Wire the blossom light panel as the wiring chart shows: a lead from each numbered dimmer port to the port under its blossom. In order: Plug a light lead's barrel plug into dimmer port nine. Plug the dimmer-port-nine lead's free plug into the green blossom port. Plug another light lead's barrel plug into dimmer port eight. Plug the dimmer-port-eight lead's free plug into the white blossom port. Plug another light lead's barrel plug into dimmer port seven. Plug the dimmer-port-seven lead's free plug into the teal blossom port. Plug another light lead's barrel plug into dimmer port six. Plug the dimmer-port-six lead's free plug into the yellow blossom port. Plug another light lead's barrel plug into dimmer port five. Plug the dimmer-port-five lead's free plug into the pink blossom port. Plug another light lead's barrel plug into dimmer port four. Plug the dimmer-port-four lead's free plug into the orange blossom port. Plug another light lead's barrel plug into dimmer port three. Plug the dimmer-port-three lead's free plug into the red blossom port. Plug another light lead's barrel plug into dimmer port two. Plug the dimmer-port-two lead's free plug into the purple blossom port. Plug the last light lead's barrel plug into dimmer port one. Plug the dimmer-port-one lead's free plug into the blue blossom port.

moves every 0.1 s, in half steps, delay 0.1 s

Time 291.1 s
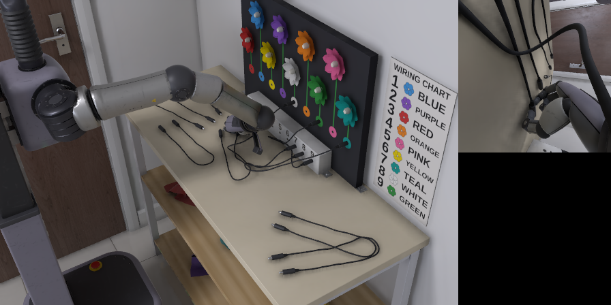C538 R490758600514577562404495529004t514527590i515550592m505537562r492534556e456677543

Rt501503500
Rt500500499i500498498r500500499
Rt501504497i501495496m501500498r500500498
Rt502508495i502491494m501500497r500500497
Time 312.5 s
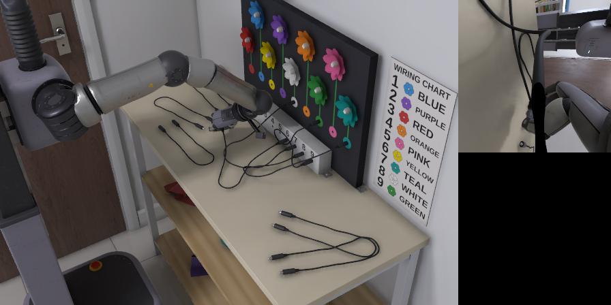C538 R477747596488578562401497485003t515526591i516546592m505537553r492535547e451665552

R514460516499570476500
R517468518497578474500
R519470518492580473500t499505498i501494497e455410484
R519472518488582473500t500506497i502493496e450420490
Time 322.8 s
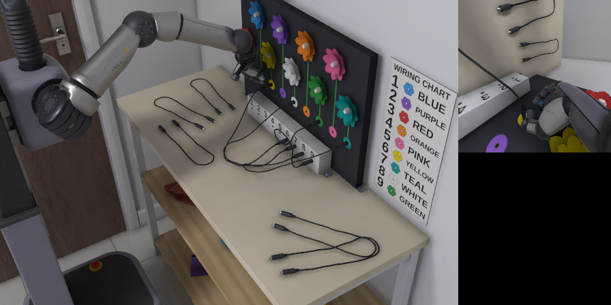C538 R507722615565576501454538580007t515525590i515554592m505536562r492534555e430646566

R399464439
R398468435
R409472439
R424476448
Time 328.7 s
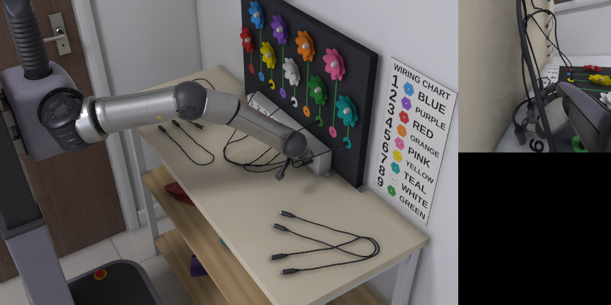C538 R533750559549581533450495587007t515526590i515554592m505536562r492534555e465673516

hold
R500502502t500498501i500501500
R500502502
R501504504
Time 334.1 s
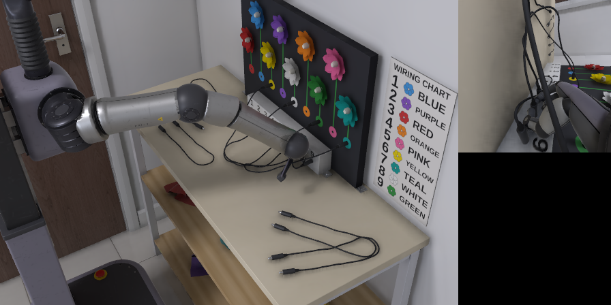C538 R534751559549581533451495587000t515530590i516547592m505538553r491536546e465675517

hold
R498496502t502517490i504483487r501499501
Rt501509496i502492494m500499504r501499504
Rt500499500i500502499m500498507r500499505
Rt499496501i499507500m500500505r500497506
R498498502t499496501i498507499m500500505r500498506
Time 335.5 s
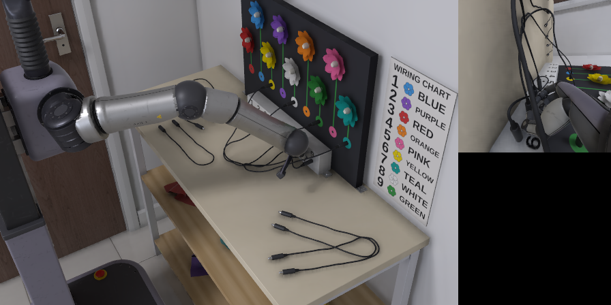C538 R533748559549581533451495587008t514524590i515554592m505536562r492534556e464671517

hold
hold
hold
Rt500497500i500504500
hold
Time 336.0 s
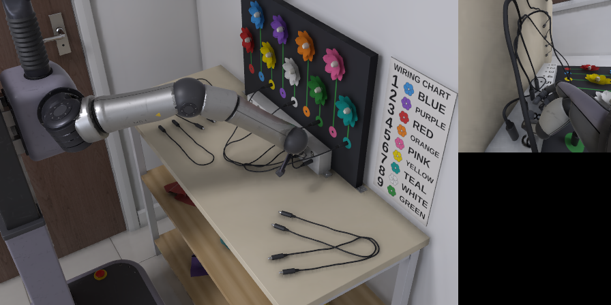C538 R533747559549581533451495587008t514525590i515554592m505536562r492534556e464670516

Rt500497500
hold
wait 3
R494496497
R487494494
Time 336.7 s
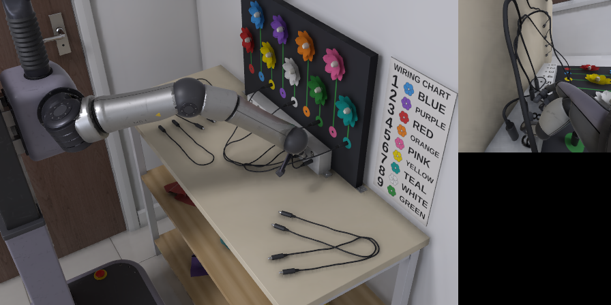C538 R533747559549581533450495587013t514522590i515557592m505536562r492534556e464670516

R474488485e495470474
R461482479
R446472471
R430464463
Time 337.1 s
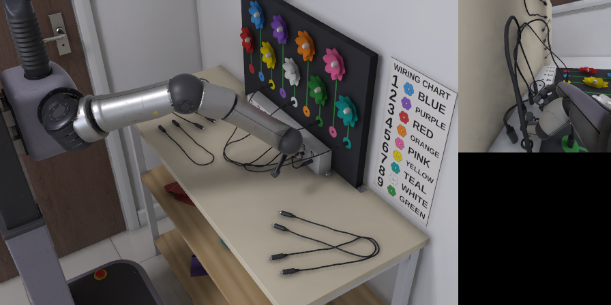C538 R527744555549581533451495587013t514522590i515557592m505536562r492534556e462663511

R416450459
R408436462500502500500
R411412482500510500500e431396449
R419398511500520500500e421396464
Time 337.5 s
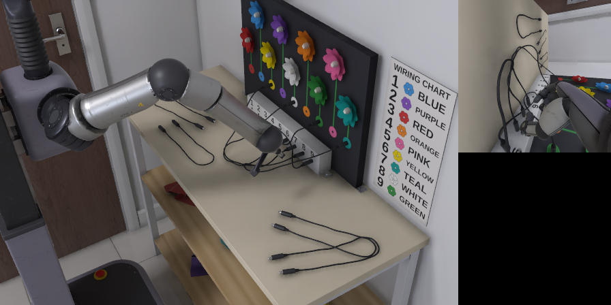C538 R513734549550580532452495588013t514522590i515557592m505536562r492534556e454646502

R428416552500534500500e428418475
R436450581502544500500
R448482582500540500500
R458498566500530500500e507538430
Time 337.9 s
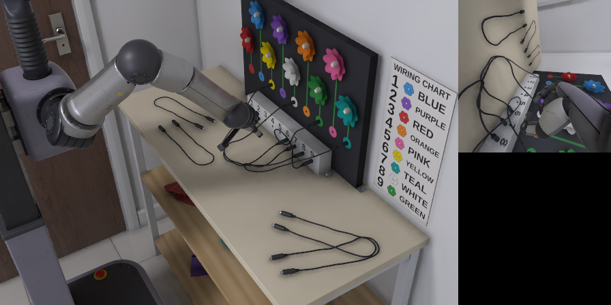C538 R502723560557580520473494596013t514522590i515557592m505536562r492534556e444636496

R465504553498522502500e529592397
R466504547498518502500e540646380
R476496533498520500500e534642409
R478492535499526496500
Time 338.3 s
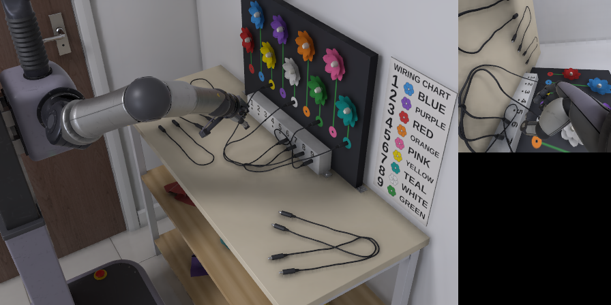C538 R496724568557581512485495599013t514522590i515557592m505536562r492534556e450656479

R468490563499538496500
R450494595501550496500
R439494615501558496500
R436496622503560496500
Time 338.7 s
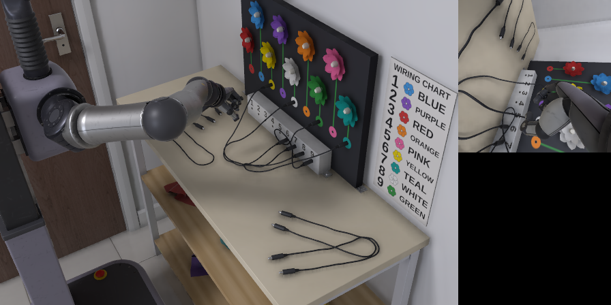C538 R489723581560580495512497599013t514522590i515557592m505536562r492534556e458661490

R431496620503560496500
R431498618501560496500
R431498618499560496500e482498700
R432506614499556496500e465516690
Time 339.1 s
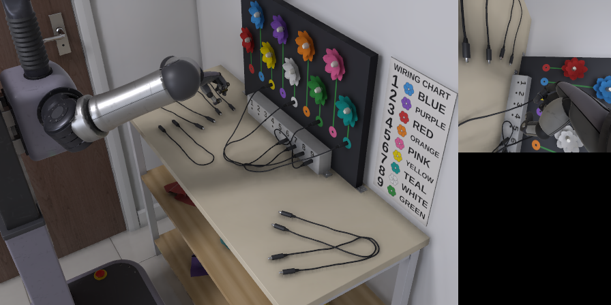C538 R478723601556579475547495588013t514522590i515557592m505536562r492534556e460658524

R441530601500550498500e457536665
R453556583500540498500e456554639
R468580561500530498500e462562606
R479588541500520498500e470564577
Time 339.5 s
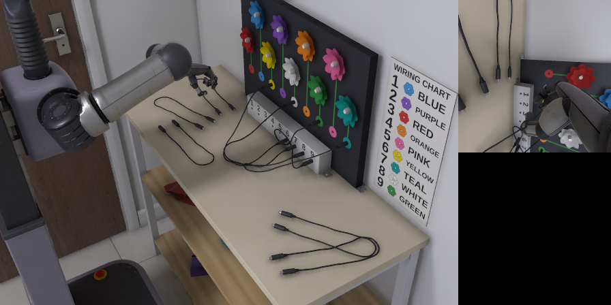C538 R469731616548578460568495573013t514522590i515557592m505536562r492534556e453666550

R489586524e482560547
R495574511
R498556502500500500500
R500540500
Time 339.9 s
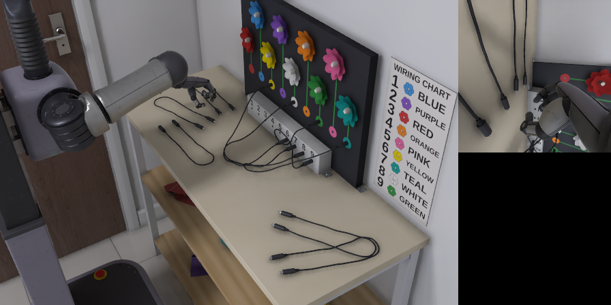C538 R468745619547578457572495569013t514522590i515557592m505536562r492534556e450675557

R498522500
hold
hold
hold
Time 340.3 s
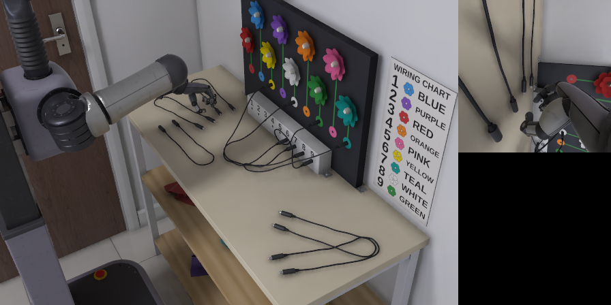C538 R468748619547578458572495570013t514522590i515557592m505536562r492534556e450677557

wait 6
R500500500
R500514498500498500500
R502530498500496498500
R502540498
R500540498500496500500
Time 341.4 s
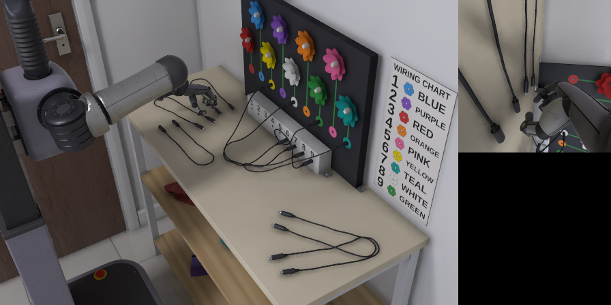C538 R468751619547577458571495571013t514522590i515557592m505536562r492534556e449679558

R498532500
R498524500e500522502
R498518500
R498512500
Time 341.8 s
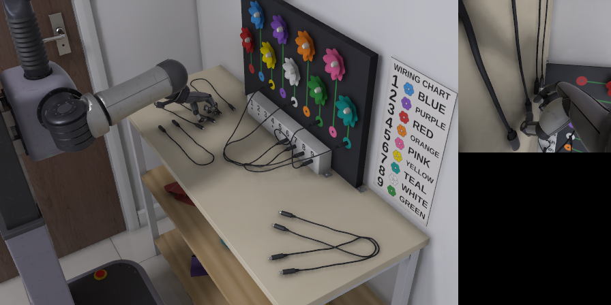C538 R469757619548578459570495571013t514522590i515557592m505536562r492534556e449682558

R500506500
hold
hold
Rt501504501i500496500
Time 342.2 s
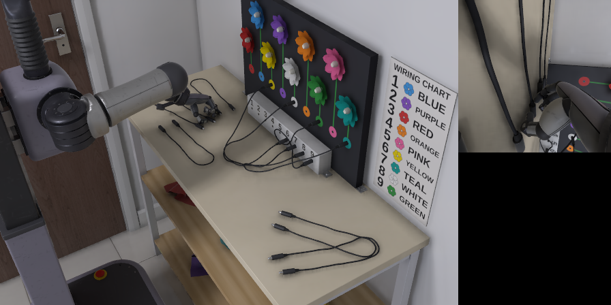C538 R469758619548578459570495572012t513522590i515557592m505536562r492534556e449683558

R500502498i500495500
Ri500495500
Rt501502500i500495500
R500502500t501502500i500495500
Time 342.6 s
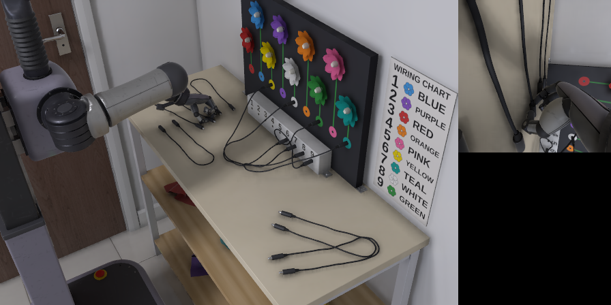C538 R468758618548578459570495572006t513526590i515552592m505536562r492534556e449683558

Rt501502500i501495500
Rt501502500i501495500
Rt501498500i501495500
R498504498500500500500t501501499i501497498m500500499r500500499
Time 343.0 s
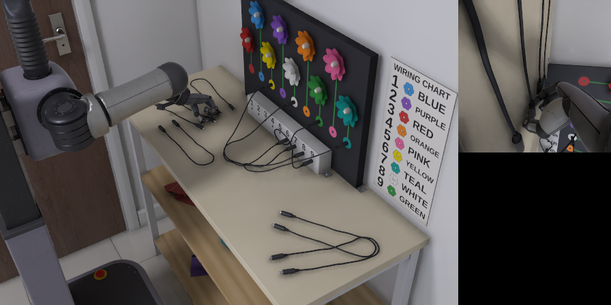C538 R469757619548578459570495571003t514526590i515548592m505536562r492534556e449683558

Rt501506497i501494496m500500497r500500497
Rt501511495i501492494
Ri501492496m500500497
Ri502491496m500500497r500500498
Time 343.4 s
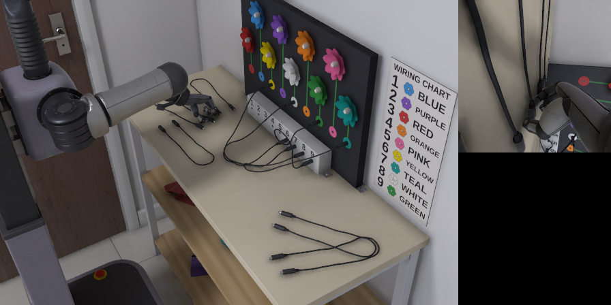C538 R469758619548578459570495571002t514527590i515548591m506537559r492534553e449683558

Rt502510496r500500498
R498502500m500500497r500500498
R498496500
R496486501i500491495m500500497r500500498
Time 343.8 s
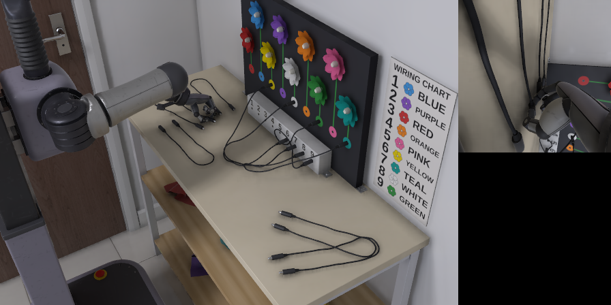C538 R469757618548578459570494571002t514528590i517547592m506537556r492534551e449683558

R498466500
R498442500t501506497i500493496m500500498r500501498
R499416496t501504498i501496498m500501498r500501498e510448481
R499394492498496500500e512434470
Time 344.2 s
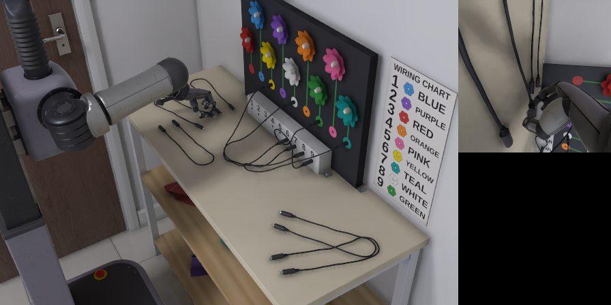C538 R469749619548578459570495572002t514527590i515547592m506537553r492535548e450677557

R502372484498492502500r500501499e516422455
R505364475496484503500e520414437
R515388458491472505500t501505498i501495497e527424414
R526424440487458508500t501507497i501494496e534442393
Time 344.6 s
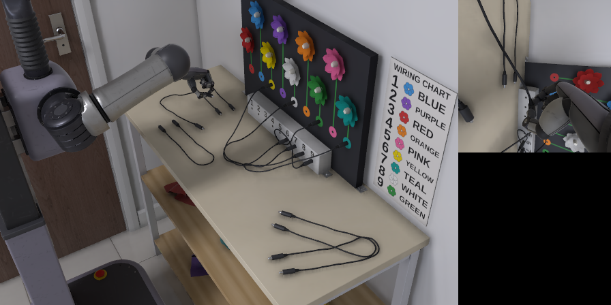C538 R470728615550578462563497578003t515527590i516547592m506538552r492536547e454663546

R537462427483446510500t501508497i501493496e537462372
R543484418481438511500t501509496i501492496e534476360
R545496415479434509500t501510495i501491495e525488355
R545500413479434507500e515496357
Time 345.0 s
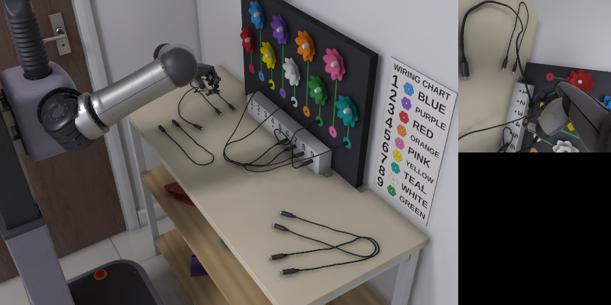C538 R477723601557577472532510594003t515527590i515547592m506538552r492536547e460658523

R545500413478434505500
R547500413478434503500
R547498413478432499500
R547502415477434497500
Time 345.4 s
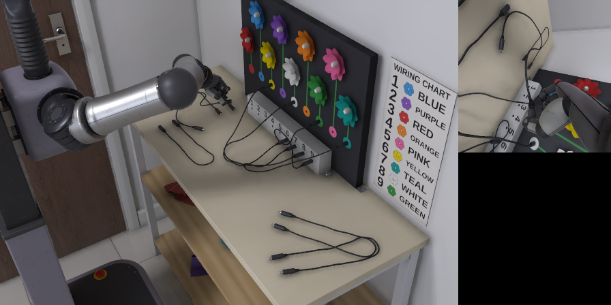C538 R486723586564576487493523597002t515527590i515547592m506538552r492536547e459658500

R547518425479438495500e483518416
R548540437481444494500t501509496e492532443
R553578459485456494500t501506498i501494497r500500499e507542477
R556610480489468495500t501504498i501496498e520546511
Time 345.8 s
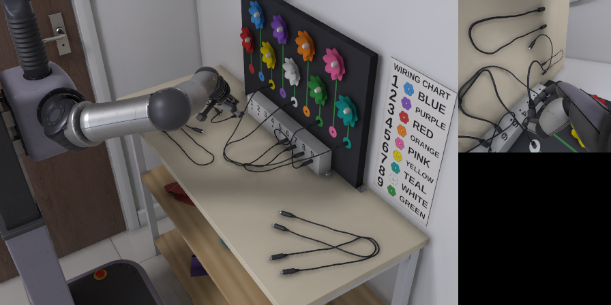C538 R495729575568573502462534586003t515527590i515547592m506538552r492536547e458662489

R563614506494480497500e530550546
R570596523496488497500t500505498e530546561
R571566533t500506498i501494497e527544565
R565542536t500507497i501493496
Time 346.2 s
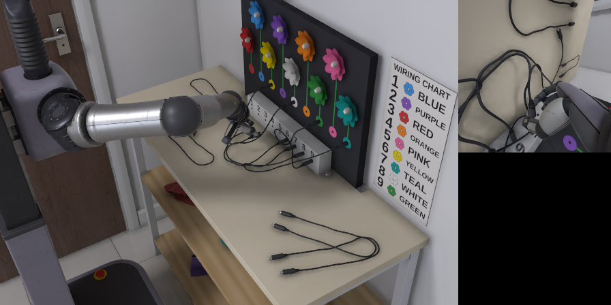C538 R507747577569572506454537581003t515527590i516547592m506538552r492536546e463670498

R553524531t501508496
R535514524500500500500t501510496i502490495
R518508514t501509496i502491495
Rt500506498i501494497
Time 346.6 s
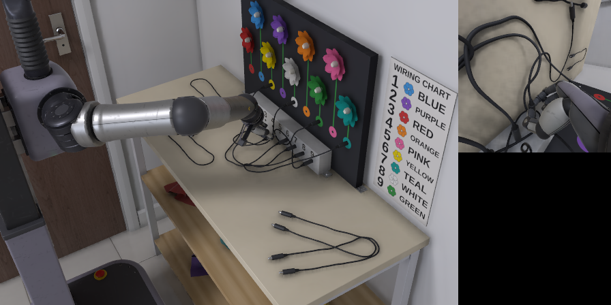C538 R514751582569572506454537581002t515527590i516547592m506538552r492536546e464675505

hold
hold
hold
R501496504r500500501
R503494508
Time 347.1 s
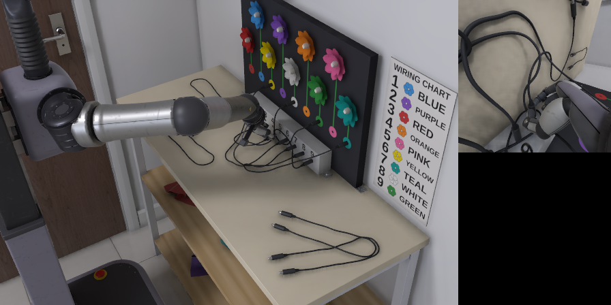C538 R515751582569572506454537581003t514527591i515547592m506538552r492536546e465675505

R505494509
R505494507
R505496505498500500500
R505498505
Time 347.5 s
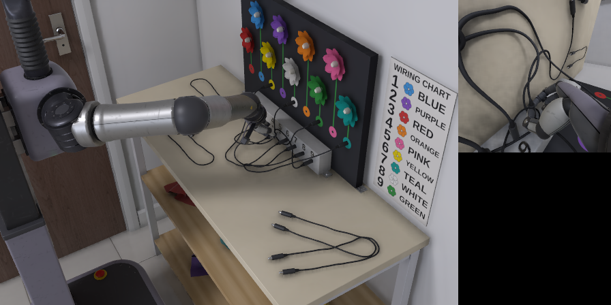C538 R516750583569572506454537581003t514527591i515547592m506538552r492536547e465676506

R505498505
R505498505500500500500
hold
R502498502
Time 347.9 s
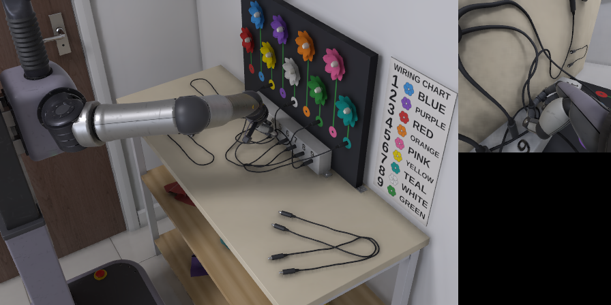C538 R517750584569573505454538580003t514527591i515547592m506538552r492536547e465676507

hold
R500496502
Rt501507497i501493496
R500498502t501508497i502492496
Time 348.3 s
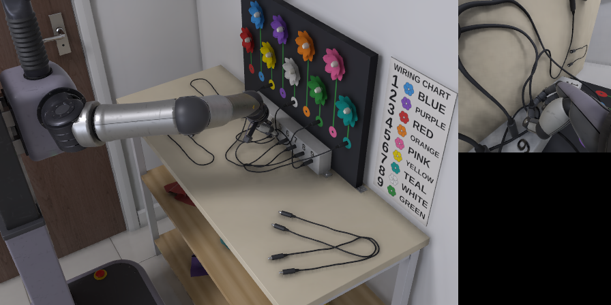C538 R517750584568573505454537581003t514527591i515547592m506538552r492536547e465676508

Rt501509496i502491495
Rt501512494i502489493m500500501
Rt502518490i503483488
Rt502516492i502485490
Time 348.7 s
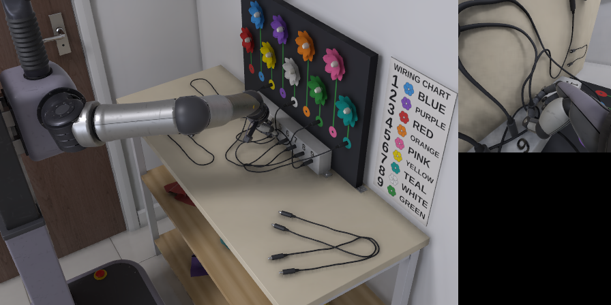C538 R517750584569573505454537581002t515528590i517547592m506538553r492536547e465676508

R500498502t501513493i501487492
R504496503t502515492i503485491m500500499
R508496503t502517490i503484489
R510496501t502519489i503482487
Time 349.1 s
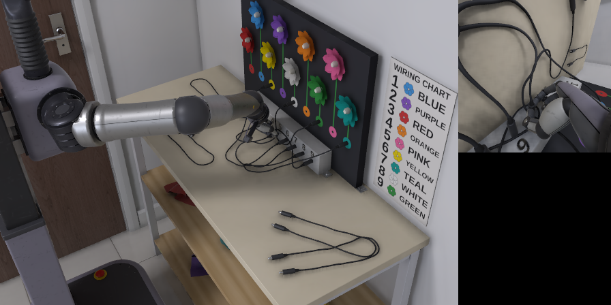C538 R517750584568573505454537581002t515528591i516547592m506538553r492536547e465677508

R512498500t502521488i504481486
R514498502
R515500504
R515498506i504480485
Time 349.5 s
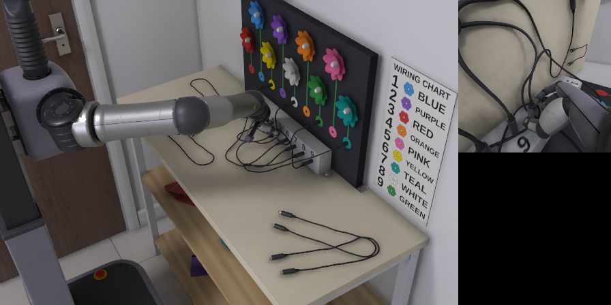C538 R518750584568573505454537580002t514528590i516548592m506538552r492536547e465678508

R515498508
R515496510
R518494512
R515494510
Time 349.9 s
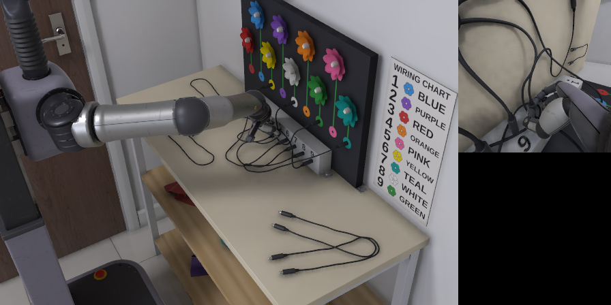C538 R519750585568573505454538580002t515528590i516548593m506538552r492536547e465678509

R513492506
R515494504
hold
hold
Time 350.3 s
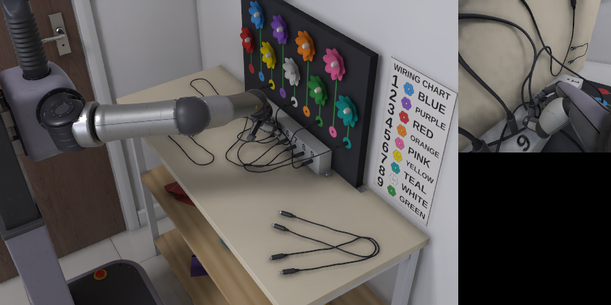C538 R520750585568573505454538580002t515528590i516548593m506538552r492536547e465678510

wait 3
R506496503
R498498502
R494498501
R492498501
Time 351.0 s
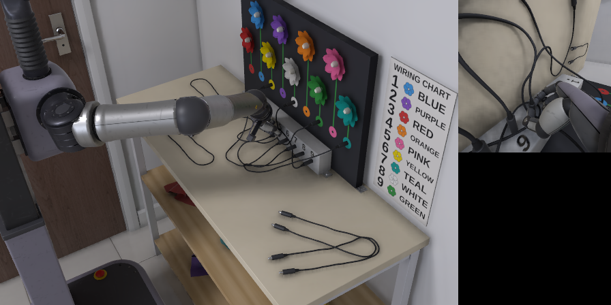C538 R519750585569573505454538581002t515528590i516548593m506538552r492536547e465678509

hold
R494498501t502517491i504483488r500500499
Rt502512494i503487492m500501499r500501499
Rt501510495i502488493
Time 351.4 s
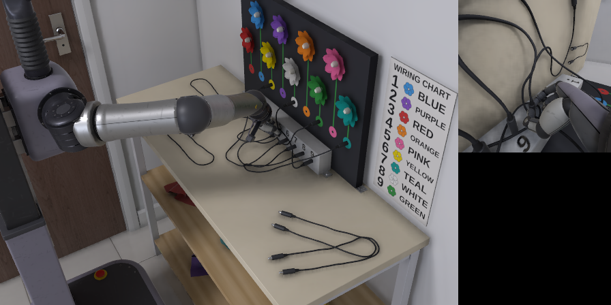C538 R519751585569573505454537581002t514528591i515548593m506538552r492536547e465677509

hold
Rt501511495m500500501
Rt501512494
Rt501514493i500487491
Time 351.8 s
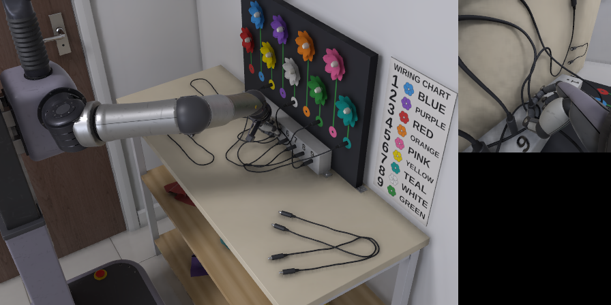C538 R519750585569573505454537581002t515528591i518547593m506538552r492537546e465677509

Rt502516491i501485489
Rt502517491i501484489r500499501
Rt502512494i501489492m500499502r500499502
Rt501502498i500501497m500500505r500497505
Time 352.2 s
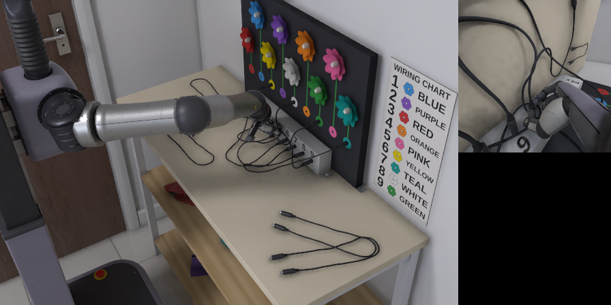C538 R519751585569573505454537581002t514528591i516547593m506538553r492536547e465677509

Rt500495499i498509498m500499508r500499506
Rt500493500i498511499m500500505r500499507
Rt500493501i498509500m500500504
Rt500497500i499504500m500499503
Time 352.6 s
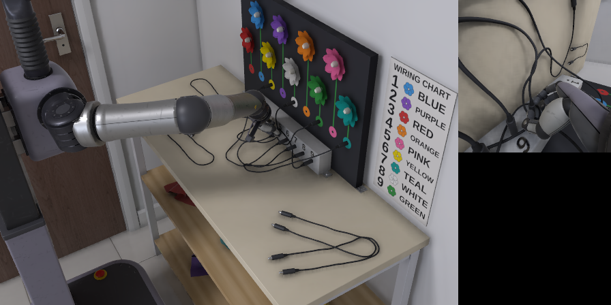C538 R519751585569573505454537581011t514523590i515556591m506537560r492534554e465677509

Ri499500500
Ri500499500
hold
R498496500
R496492503
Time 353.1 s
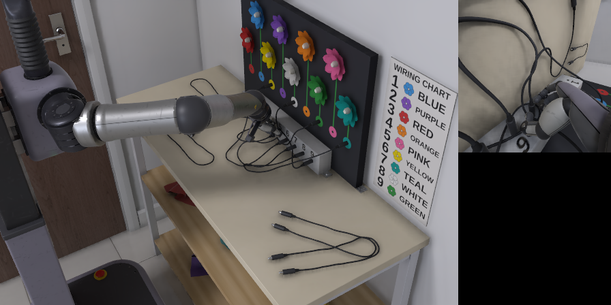C538 R519750585569573505454537581013t514521590i514557591m506536562r492534556e465677509

R492486503
R482478500
R471472496
R452466486e491466465
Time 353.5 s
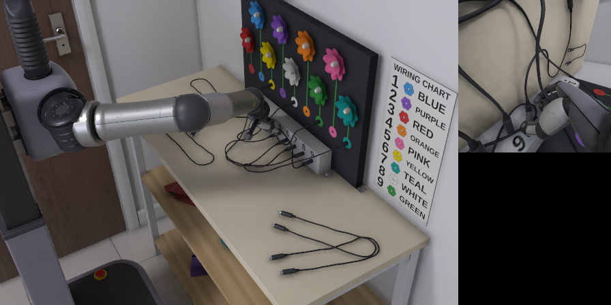C538 R517748585569573505454537581013t514521590i514557591m506536562r492534556e465674508

R436462474
R419454454
R412440443
R412414449502506502500
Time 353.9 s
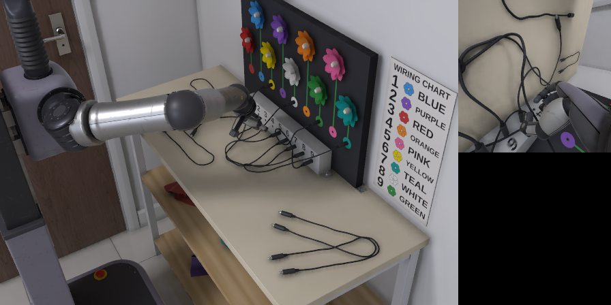C538 R504740578569572505454537581013t514521590i514557591m506536562r492534556e461666497

R419394468504514503500e462456428
R428406504509530505500e474458469
R432436535513546506500e490462515
R434468561517560506500e505466556
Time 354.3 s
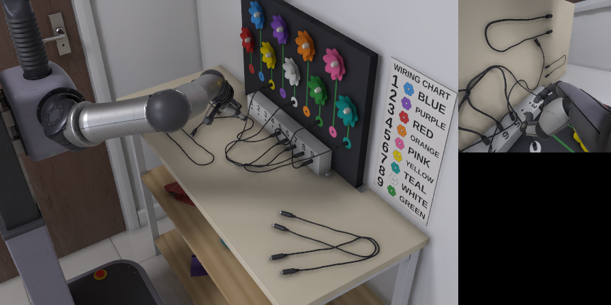C538 R491725576568574499466532588013t514521590i514557591m506536562r492534556e456658490

R433486573523568505500e515478579
R432494578525570503500e517486595
R432496578526570501500e515492609
R432496578526570497500e508494622
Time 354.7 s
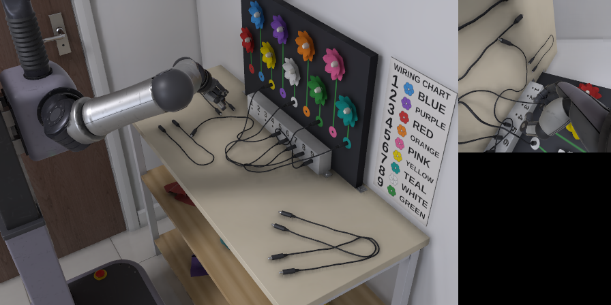C538 R480723588562576482504520598013t514521590i514557591m506536562r492534556e459655505

R432498578526570495500
R432498578525570491500
R431504576523570489500
R436524567521562489500
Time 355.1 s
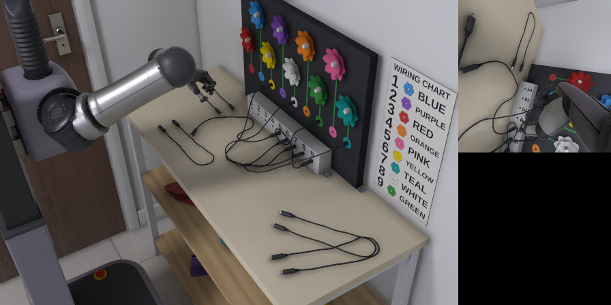C538 R468723601555577468545505589013t514521590i514557591m506536562r492534556e457655530

R447550554515552490500e470544623
R461576538511536492500e477560598
R473590524507524493500e484566575
R486588514503514496500
